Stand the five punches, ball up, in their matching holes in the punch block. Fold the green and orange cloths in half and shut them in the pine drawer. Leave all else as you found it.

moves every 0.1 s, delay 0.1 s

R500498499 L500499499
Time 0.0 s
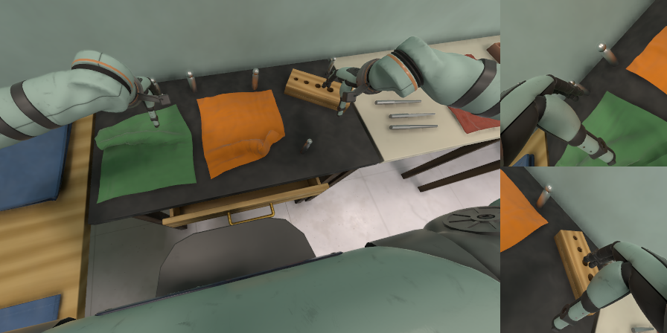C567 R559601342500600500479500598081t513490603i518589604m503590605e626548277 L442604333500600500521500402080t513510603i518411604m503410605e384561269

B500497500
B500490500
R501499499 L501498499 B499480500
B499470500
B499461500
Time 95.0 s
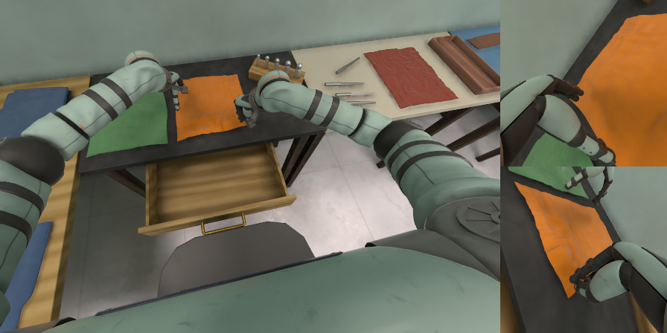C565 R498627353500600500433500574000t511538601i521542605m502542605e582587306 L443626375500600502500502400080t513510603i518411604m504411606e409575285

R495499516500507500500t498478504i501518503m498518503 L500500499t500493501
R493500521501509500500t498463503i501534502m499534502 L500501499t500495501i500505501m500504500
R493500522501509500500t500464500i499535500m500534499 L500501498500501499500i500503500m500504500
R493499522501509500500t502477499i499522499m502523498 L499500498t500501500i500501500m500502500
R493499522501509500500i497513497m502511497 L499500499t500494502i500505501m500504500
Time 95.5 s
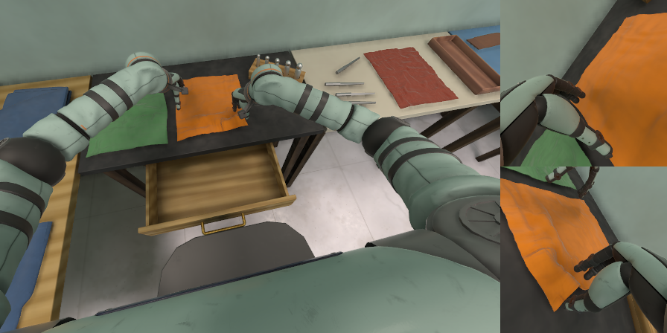C565 R495628362500600500442500582051t509507605i522569609m501572608e575586308 L443627375500600502500502400074t513504605i518417606m503416605e409575285

R493500522501509500500 L500500499t500499500i501500500m500501500
R493500522501509500500t501499500m501501499 L500500498t500494501i500505500m500503500
R493500522501509500500 L500500498t500504498i500498499m500500501
R493500522501509500500t501500500i500503498 L500500499t500501500i500501500m500501500
R494499520501508500500i500503498 L500500499t500503499i500497500m500499500
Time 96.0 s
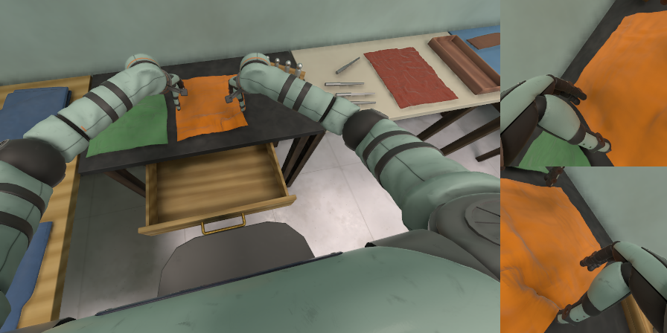C565 R491628375500600500458500591072t511496604i518579607m503582605e563585312 L443628375501600502499502400066t513500606i518421606m503419605e409576284

R495499516501507500500t501501500i499503498 L500500499
R498499508i499503498 Lt500501499
R500498501501501500500i500503498
Ri500503498
Ri500503498
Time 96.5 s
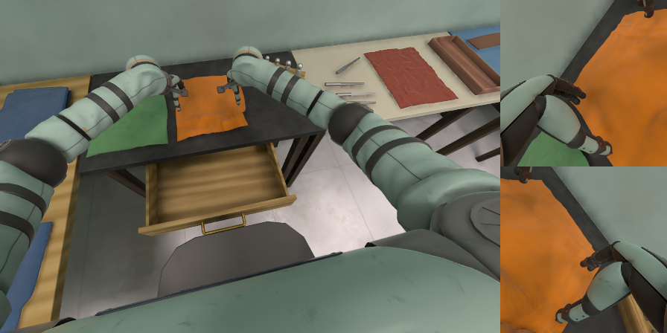C565 R489629382500600501467499594070t512497604i517578607m503582605e556583313 L443629375501600502499502400071t513503605i518418606m503419605e409576284

R500500499i500503498 L500499498
R500505499i500503498 L500505498500501500500
R501511499i500504498 L500511499
R501514499500500501500i500504498 L501514499
R500515499i501504498 L501515498
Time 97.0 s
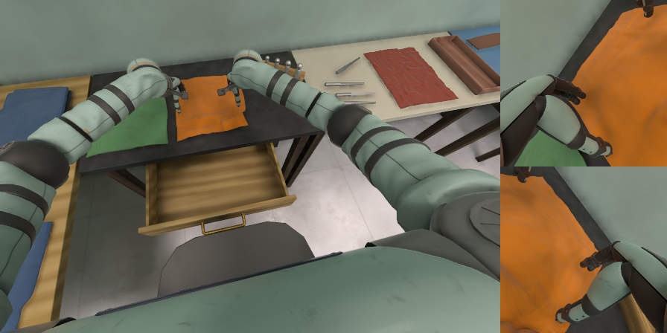C565 R489632383500600501467499594070t512497604i517578607m503582605e555584313 L443632375501600502498502400072t513503604i518418606m503418605e410577284

R500512499i501504498 L500512498500500501500
R501508498i500504498 L500508498
R501504498i500504498 L501504498
Ri500504497
Rt501499500i501504496
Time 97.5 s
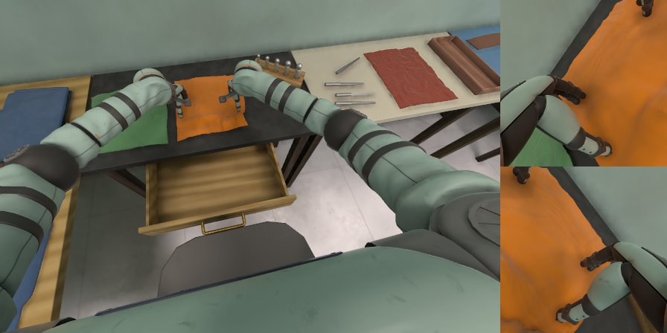C565 R489638383499600502467498594070t512498604i517579607m503582605e554585312 L443638375500600502498502400071t512502604i518418606m503418605e412579285

Rt501498500
Rt501504500i500502498m500497500 Lt501497500i500502499m501503500
Rt501506500i500494501m500495500 Lt500494500i500504499m500505500
Ri500488502 Li500504500
Rt501505500 L500502499t500493500i500506500m500506500
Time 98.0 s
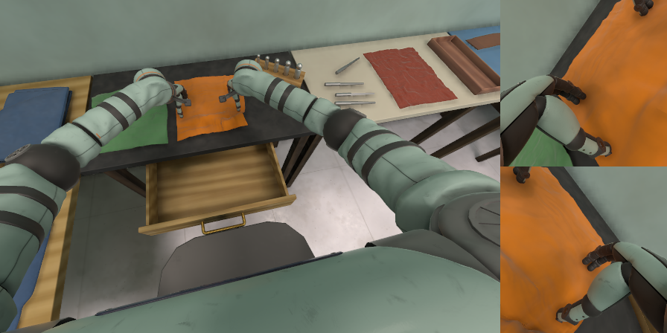C565 R489638383499600501467499594071t512498604i518581604m503582605e553585313 L443638375500600501498501400070t512502604i518421605m503418605e413579285

Rt501502501i500492501m500494501 Lt501497500i500507500
Ri500495500m500494500 Lm501506500
R500503500i500495500 Li500506500
Rt500501500i500495500 Li500506501m500506501
Ri500495500m500495500 L500502499501500500500m500506501
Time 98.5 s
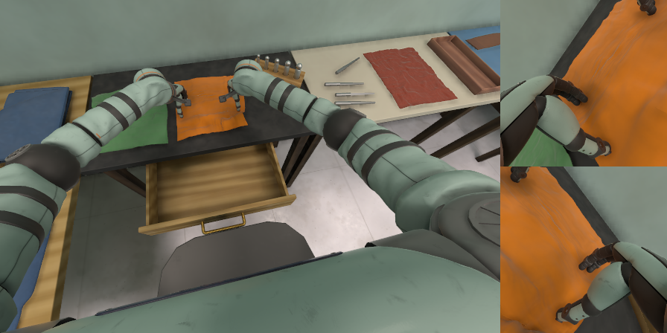C565 R489638383499600501467498594063t512498604i518570605m503578605e553585313 L443638375500600501498501400064t512502604i518428605m503421605e413579285

Rm500495500 Li500505500
Rm500495500
Rm500495500 L500503499i500504500m500505500
Rm500495500 Li500505500m500501500
Ri500495500 Li500505500
Rm500495500
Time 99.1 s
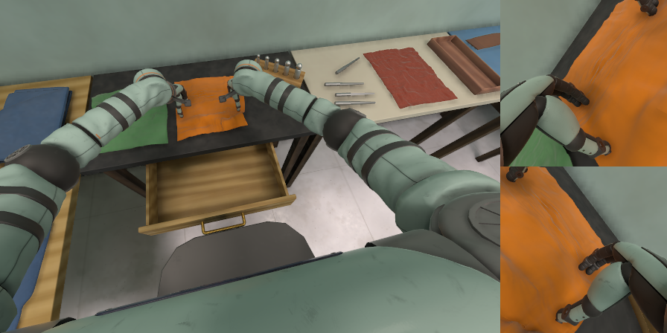C565 R489638383499600502467498594061t512497604i518569605m503573605e553585313 L443638375500600502498502400060t512501604i518434606m503423605e412579285

Ri500495500 Li500505500
R501503499499500499500m500495500 Lt500497501i500501500
R501503499498500499500i500495500m500495500 L500503499499500500500t501487501i500507499m500503500
Lt501477500i499513498m500507500
R501503498t501507501i500497500m500499500 Lt502470498i499517496m500509499
Rt501517501i500491499m500495500 Li500514496m500510499
Rt501525500i499485498m500492499 Lt502473496i500509498m500510499
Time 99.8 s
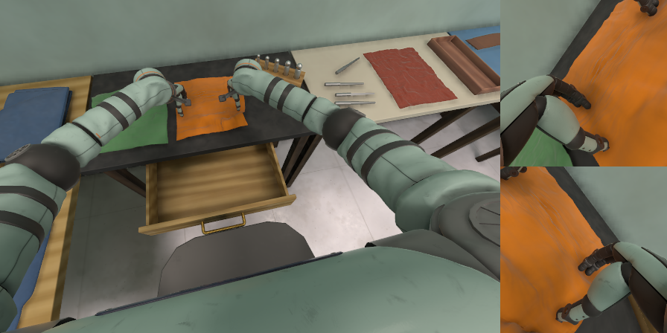C564 R489638384500600501467499594058t512499604i518568606m503572605e553585313 L443637375500600501498501400047t512495605i517445604m503426605e413579285

Rt502527498i499483497m500490499 Lt502475495i500507499m500508499
Rt502526496i500488497m500490498 Lt502477494i500508499m500509499
Rt502526496i500491498m500492499 Lt502483495i500509498m500509499
Rt502525494i500492498m500491499 Lt501490497i500508498m500509499
Rt502524494i500492498m500492499 Lt501490497i499509497m500509499
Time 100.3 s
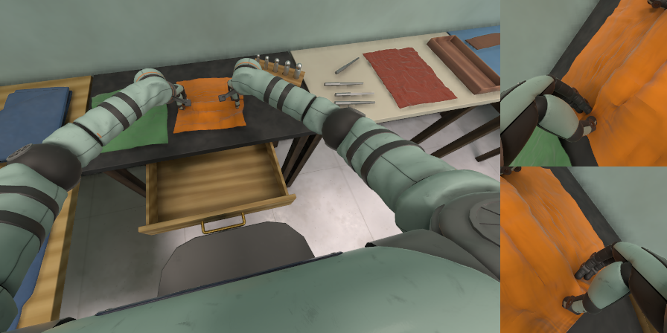C564 R489638383500600499467501594028t512514604i517549602m503560604e552585313 L443638376500600502498502400008t514468601i518456602m503439603e413579286

Rt502521494i500492498m500492499 Lt501489496i499510497m500509499
Ri500492498m500493499 Lt501488495i499511496m500507499
Rt501511497i499491498m500493499 Lt501486495i499512496m500505500
Rt501512496i499490497m501493499 Lt501485494i499513495m501504500
Rt502513496i499489497m501493499 Li500514495
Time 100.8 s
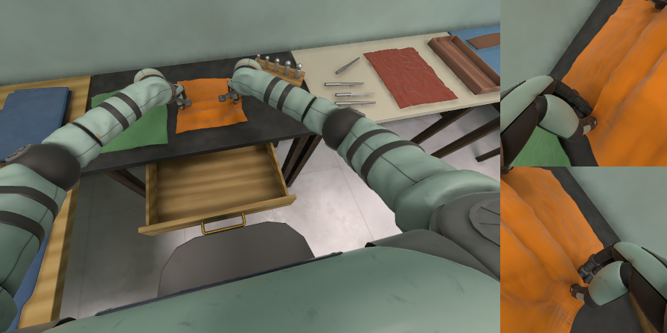C565 R489638383500600500467500594004t513531601i517544602m503551603e553585312 L443638375500600502498502400003t513469602i516457603m503449602e413579285

Rt502515495i500488496m500493499 Lt503483493i501515494m500503499
Rt502516494i500487495m500493498 Lt502482493i499516494m500503500
Rt502517494i499487495m500493498 Lm500503500
hold
Rt503516494 Lt502481493m500502500
